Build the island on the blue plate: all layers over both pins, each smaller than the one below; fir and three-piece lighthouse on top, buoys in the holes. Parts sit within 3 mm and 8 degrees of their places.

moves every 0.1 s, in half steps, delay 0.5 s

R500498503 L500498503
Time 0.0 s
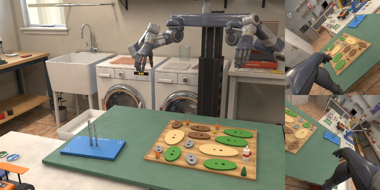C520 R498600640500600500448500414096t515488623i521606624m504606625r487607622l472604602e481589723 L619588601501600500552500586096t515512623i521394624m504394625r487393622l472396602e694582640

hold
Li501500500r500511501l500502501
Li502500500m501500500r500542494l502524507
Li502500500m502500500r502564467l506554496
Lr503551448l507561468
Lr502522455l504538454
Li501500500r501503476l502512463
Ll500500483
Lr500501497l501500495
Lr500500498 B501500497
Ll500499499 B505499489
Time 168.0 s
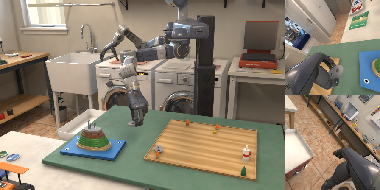C520 R431609746500600500400500500096t515488623i521606624m504606625r487607622l472604602e493598803 L481635532502600500467501594036t515482625i524431626m506431625r490457556l478458551e473583635

L411478499500534503500e509486468
L441502499499524501500
L469520501499514501500
L489518502
L499506501
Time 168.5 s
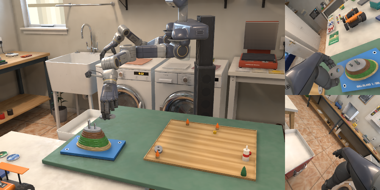C520 R431609746500600500400500500096t515488623i521606624m504606625r487607622l472604602e493598803 L449625532503600500508500600036t515482625i524431626m506431625r490457556l478458551e473576633

hold
hold
L503500497501500501500
L503504495501502501500
L504508496
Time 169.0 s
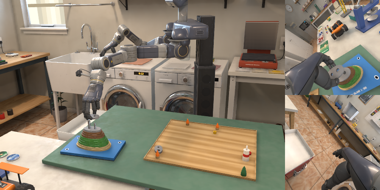C520 R431609746500600500400500500096t515488623i521606624m504606625r487607622l472604602e493598803 L434626531502600499528501596036t515482625i524431626m506431625r490457556l478458551e474576628

L503512500
L501512501
L501510501
L501506501
hold
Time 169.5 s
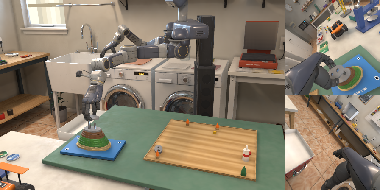C520 R431609746500600500400500500096t515488623i521606624m504606625r487607622l472604602e493598803 L434627530501600499528500596036t515482625i524431626m506431625r490457556l478458551e475576626

hold
hold
L504518502
L504540502
L501542501
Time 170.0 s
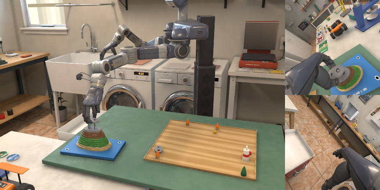C520 R431609746500600500400500500096t515488623i521606624m504606625r487607622l472604602e493598803 L434630530501600499528500596036t515482625i524431626m506431625r490457556l478458551e475578626

L503528500
L504512502e501506499
L504502502e500496497
hold
hold
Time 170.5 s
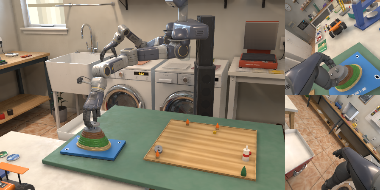C520 R431609746500600500400500500096t515488623i521606624m504606625r487607622l472604602e493598803 L434636530501600499528500596036t515482625i524431626m506431625r490457556l478458551e475580626

Lt501489498i500506498m500503499
Lt500496500i500502500m500501500
Lt500501500i500499500m500499500
L501492501500498500500t500502500i499498500m500498500
L506472500500496500500t500503500i499497500m500497500
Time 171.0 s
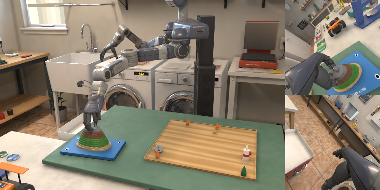C520 R431609746500600500400500500096t515488623i521606624m504606625r487607622l472604602e493598803 L434639530501600499528500596036t515482625i524431626m506431625r490457556l478458551e475582626

L516454500500492500500t500504500i500496500m500496500
L543460497500474500500t500503500i500493500m500495500r500502503l500502504
L570480494500454500500t500499500m500496500r500504505l500501503
L587504490500440500500t500497500i500497499r500501505l501502506e500522506
L596522487500434500500r500501503l501501502e503524497
L600530486500434500500m500499500r500500502l501502503
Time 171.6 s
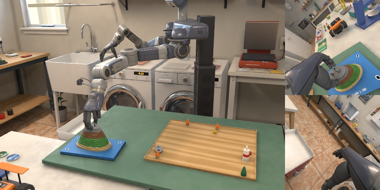C520 R431609746500600500400500500096t515488623i521606624m504606625r487607622l472604602e493598803 L435635530501600499526500597042t515485625i523428626m506428625r490457556l478458551e475581626

L600530486501434499500r500500502l501501503
L599528487501432499500r500500502
L599530487501432499500r500500502
L597530486500432500500r500500502l500500501e524514449
L597528486500432500500r500500502e530510447
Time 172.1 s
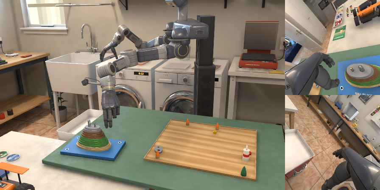C520 R431609746500600500400500500096t515488623i521606624m504606625r487607622l472604602e493598803 L455634527501600500477500597047t515485625i523423625m506423625r490459561l478460556e475583628

L597528489500434500500e535512437
L597530489501434499500e545510430
L596532487501434499500e555504427
L589534488500440500500e560504428
L561538494500460500500
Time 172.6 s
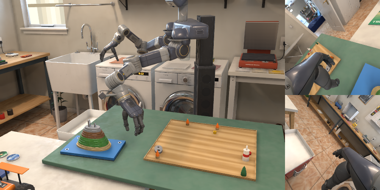C520 R431609746500600500400500500096t515488623i521606624m504606625r487607622l472604602e493598803 L482643523500600501423500563047t515484625i523423625m506423625r490460565l479461559e479590619

L531540499500480500500
L511526503500492500500
hold
hold
hold
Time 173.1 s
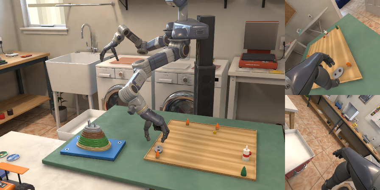C520 R431608746500600500400500500096t515488623i521606624m504606625r487607622l472604602e493598803 L508654519501600502400500507047t515484625i523422625m506423625r490460566l479461559e495593598

L501516504499498501500
L501532510
L502532509
L501522504
L501512501
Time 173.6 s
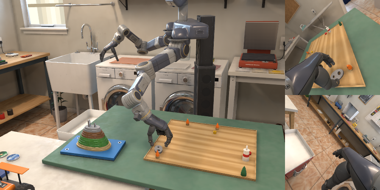C520 R431609746500600500400500500096t515488623i521606624m504606625r487607622l472604602e494598803 L509657520501600502400501504047t515484625i523422625m506423625r490460566l479461559e497594597

hold
Lt501499500
hold
Lt501495500i500504500m500504500
L503502503m500505500
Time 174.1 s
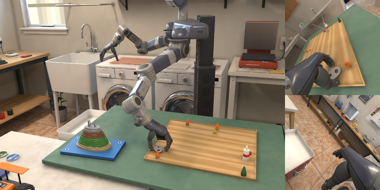C520 R431609746500600500400500500096t515488623i521606624m504606625r487607622l472604602e493598803 L509664521500600501400500503047t514484625i523422625m506423625r490460566l479461559e498598597

Lt501495500m500505500
Lt500494500i500505500m500505500
Lm500505500
Lt500494499i500505500m500505500
Lt500493499i500505500m500505500
Lt500492499i500505500m500505500
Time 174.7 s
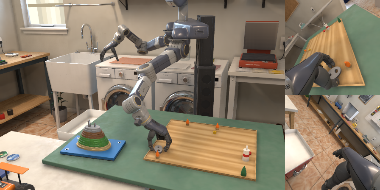C520 R431609746500600500400500500096t515488623i521606624m504606625r487607622l472604602e493598803 L509664521500600501400500503042t515483625i524425625m506427625r490460566l479461559e498598597

Lt500499500i500505500m500500499
Li500505500m500499500
Li500506500
Li500507500
L499504501501500501500t501495499i500503499m500502499
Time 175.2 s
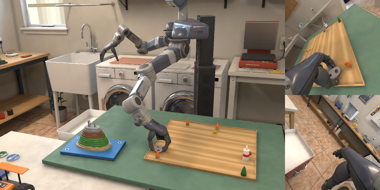C520 R431609746500600500400500500096t515488623i521606624m504606625r487607622l472604602e493598803 L509664521500600501400500503033t515480625i524431625m506433626r490460566l479461559e498598597

Lt501489498i499505498m500504498r500500499l500499499
Lt501483497i499508497m500507498r500500497l501500497
Lt501483497i499510497m500507498
L499498501m500508498r500500497l501499497
L497476503501502501500t501485497r500500497l501500497
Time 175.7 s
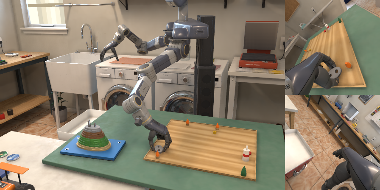C520 R431609746500600500400500500096t515488623i521606624m504606625r487607622l472604602e493598803 L509664521501600501400501502033t515481625i524434626m506432626r490460566l479461559e498598596

L491450502500506500500l500500498
L466436506500526500500r500500497l500500498e454474538
L438434512500546500500
L417442515500558500500
L407448516499564501500i498509498r500499498l500499498
